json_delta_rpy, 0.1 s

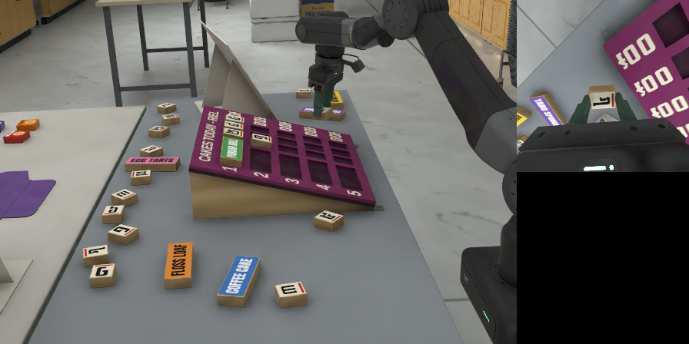R 402 -652 886, 12 -11 -99, 52 85 -3, 45. Base. Camera 547 1097 1424, 2 -93 -38, -100 0 -5

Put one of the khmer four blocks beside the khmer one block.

{"arm": {"position": {"x": 5.0, "y": 17.8, "z": 6.2}, "rotation": {"roll": 0.0, "pitch": 0.1, "yaw": 9.5}, "grip": 0.31}}
